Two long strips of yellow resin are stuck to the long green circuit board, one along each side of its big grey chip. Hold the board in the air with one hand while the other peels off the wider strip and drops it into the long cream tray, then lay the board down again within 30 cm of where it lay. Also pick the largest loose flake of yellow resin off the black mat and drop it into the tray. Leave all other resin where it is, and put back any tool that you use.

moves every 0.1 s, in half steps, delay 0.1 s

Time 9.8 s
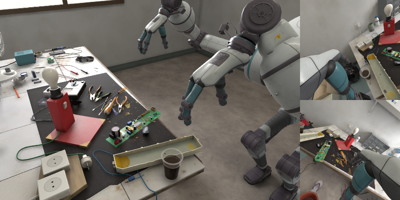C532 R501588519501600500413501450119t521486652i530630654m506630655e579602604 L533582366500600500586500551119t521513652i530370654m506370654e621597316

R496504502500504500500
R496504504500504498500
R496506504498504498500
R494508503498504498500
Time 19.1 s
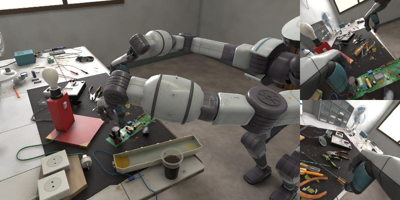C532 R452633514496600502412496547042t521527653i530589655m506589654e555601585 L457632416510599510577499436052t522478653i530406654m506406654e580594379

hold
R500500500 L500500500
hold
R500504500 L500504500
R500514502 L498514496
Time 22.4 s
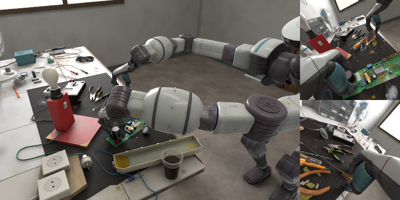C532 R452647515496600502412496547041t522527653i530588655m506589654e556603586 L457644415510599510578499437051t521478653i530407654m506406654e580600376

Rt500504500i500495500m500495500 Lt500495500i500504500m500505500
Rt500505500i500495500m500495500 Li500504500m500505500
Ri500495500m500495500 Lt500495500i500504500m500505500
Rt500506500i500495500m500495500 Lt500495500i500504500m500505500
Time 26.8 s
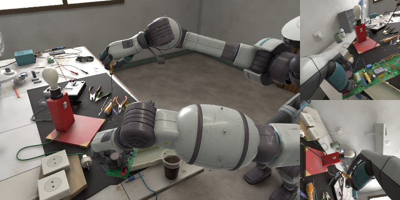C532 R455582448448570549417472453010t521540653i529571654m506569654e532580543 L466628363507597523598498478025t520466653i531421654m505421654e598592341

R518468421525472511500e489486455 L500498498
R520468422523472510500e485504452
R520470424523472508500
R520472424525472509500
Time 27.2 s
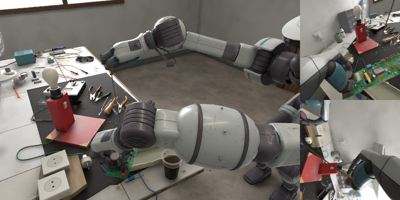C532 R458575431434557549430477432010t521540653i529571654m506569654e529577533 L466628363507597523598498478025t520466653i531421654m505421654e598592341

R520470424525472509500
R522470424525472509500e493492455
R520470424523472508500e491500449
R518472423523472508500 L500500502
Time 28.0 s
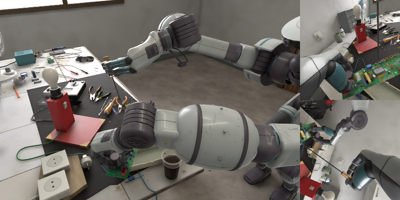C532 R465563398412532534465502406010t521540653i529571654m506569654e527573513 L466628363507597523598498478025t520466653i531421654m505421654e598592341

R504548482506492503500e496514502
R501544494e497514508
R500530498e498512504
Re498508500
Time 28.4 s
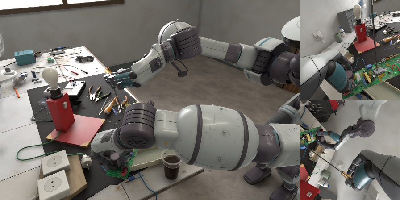C532 R466572394409529531470505405010t521540653i529571654m506569654e526575512 L466628363507597523598498478025t520466653i531421654m505421654e598592341

hold
hold
hold
hold
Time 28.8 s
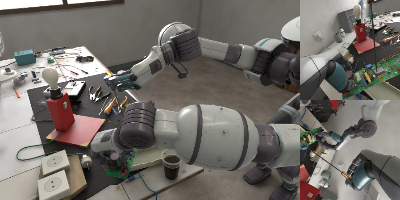C532 R466572394409529531470505405010t521540653i529571654m506569654e526576512 L466628363507597523598498478025t520466653i531421654m505421654e598592340

hold
L502496500t502469490
hold
L502496498
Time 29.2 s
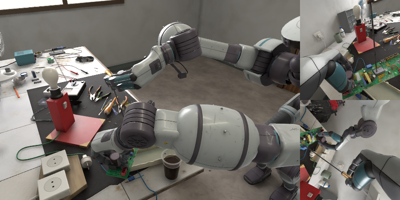C532 R466572394409529531470505405010t521540653i529571654m506569654e526576512 L466628363507597523598498478025t520466653i531421654m505421654e598592340

hold
hold
hold
R504500498502500500500 L502498498
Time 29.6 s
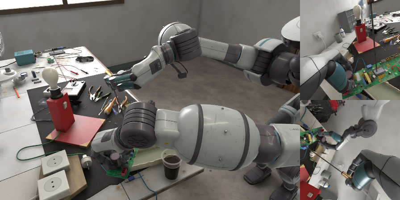C532 R466572394409529531470505405010t521540653i529571654m506569654e526576512 L466627362507597523598498478025t519466653i531421654m505421654e599592340

R509500495 L503498494
R513502491504502498500 L505498490
R513502491 L505498488500500500500
R509504493502502498500 L503498488498500500500
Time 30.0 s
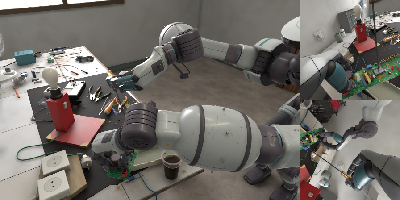C532 R467573393410529532469507405010t521540653i529571654m506569654e526576511 L467627361507597523598498478025t519466653i531421654m505421654e599592339

R504506496 L503498492
hold
R500502500
hold
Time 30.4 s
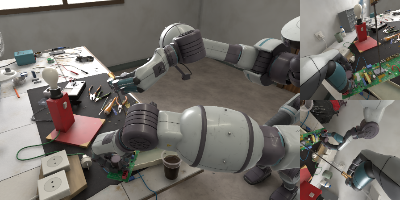C532 R468574392410529532468508405010t521540653i529571654m506569654e526576509 L467627360507597521598498478025t519466653i531421654m505421654e600592339

hold
R500502498
R502504496502500500500
R502506498
R502504500t503531488i501481492
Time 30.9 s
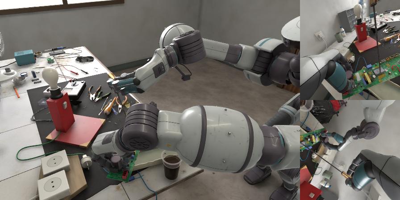C532 R468574391410529533468508405010t521540653i529571654m506569654e526576509 L467627360507597521598498478025t519466653i531421654m505421654e600592339

R500504500
R500504500
R500506500i498483493m500489495
hold
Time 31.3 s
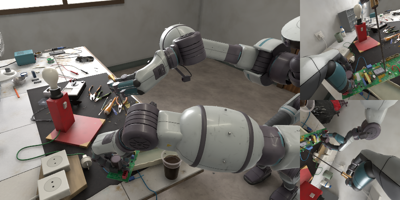C532 R468575391410529533468509406010t521540653i531570654m507570654e525576509 L467627360507597521598498478025t519466653i531421654m505421654e600592339

R502502500t503531489i498483493m500488495
R502502500
R502504500t504530489i500481493
hold
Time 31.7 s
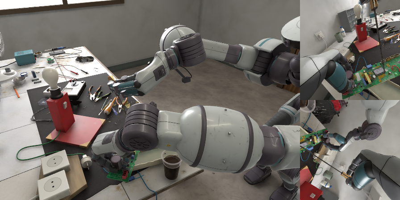C532 R469576391410529533468509405008t521542653i529570654m506570654e525577509 L467627360507597521598498478025t519466653i531421654m505421654e600592339

R500502500
hold
hold
hold
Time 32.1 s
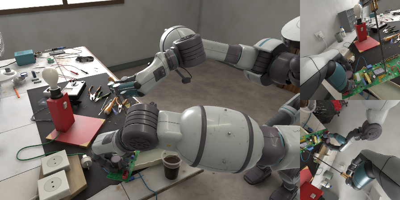C532 R469577391410529533468509406008t521541653i532569654m506569654e525577509 L467628360507597521598498478025t519466653i531421654m505421654e600592339

R500494500
R498490500
R498488500500504500500
R498490500500508500500
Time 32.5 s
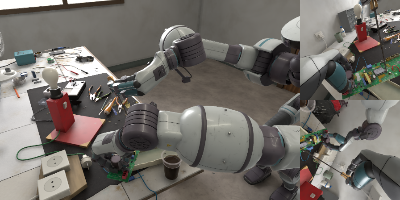C532 R468576391410529533468509406008t521541653i532569654m506569654e525577509 L467627360507597521598498478025t519466653i531421654m505421654e600592339

R498492498498510500500e502488480
R496494498498512500500e502488478
R496496500498514502500
R498500498498514502500
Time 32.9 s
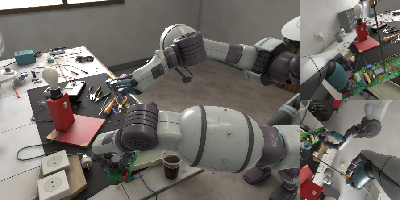C532 R468574392413530539462508408008t521541653i532569654m506569654e526575505 L467627360507597521598498478025t519466653i531421654m505421654e600592339

R498500498498512500500
R498498500498512500500
R498496500498510502500
R498498498500508502500t505530488m501488494
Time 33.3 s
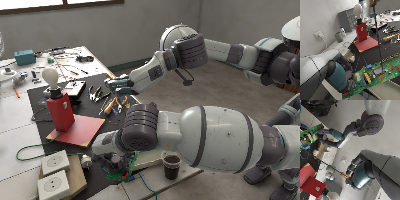C532 R467574392417530546453506412008t521541653i532569654m506569654e526574500 L467628360507597521598498478025t519466653i531421654m505421654e600592339

hold
R500500500500502500500
hold
Lt504469490i498520492m502512496
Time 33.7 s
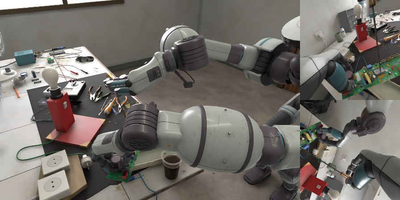C532 R467574392418529549450506414008t522541653i532569654m507569654e526574498 L467628360507597521598498478025t519466653i531421654m505421654e600592339

hold
hold
hold
hold
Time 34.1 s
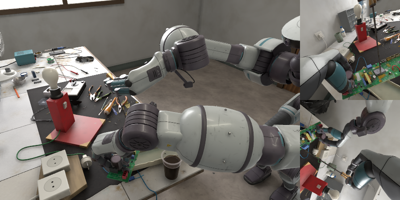C532 R467574392418529549450506414008t522541653i532569654m507569654e526574498 L467627360507597521598498478025t519467653i529421654m506420654e600592339

R502500496
R503504490502500500500
hold
R500506496
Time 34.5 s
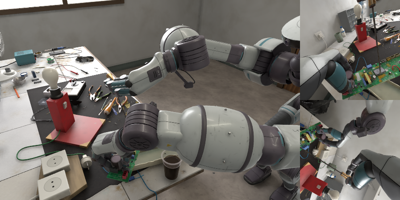C532 R467574391418529550450506414008t522541653i532569654m507569654e526574497 L467627360507597521598498478025t519467653i529421654m506420654e600592339

R500504502
R500504500
R502504500
hold
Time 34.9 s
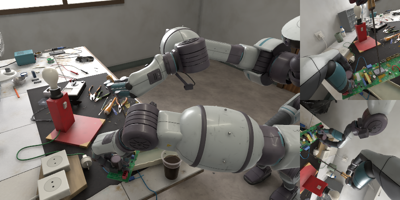C532 R467575390418529550450506414008t522541653i532569654m507569654e526574497 L467627360507597521598498478025t519467653i529421654m506420654e600592339

R500502500t505530488i497481491m500487493
R500502500
R502504500
hold
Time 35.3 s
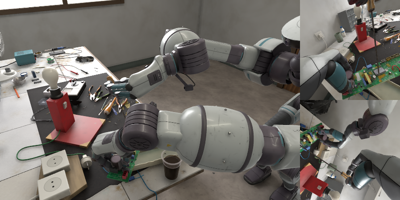C532 R467576390418529550450506414008t522541653i530569654m506568654e526575497 L467627360507597521598498478025t519467653i529421654m506420654e600592339

hold
hold
hold
R502498502502500500500
R499500506e501494508
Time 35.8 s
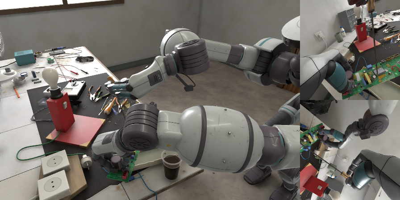C532 R468576390418529550450507414007t522541653i529569654m506568654e526575497 L467627360507597521598498478025t519467653i529421654m506420654e600592339

R497500512500500496500e501496514
R490502515499500494500m501490495e500498518
R486504515497500492500
R482504514497500490500
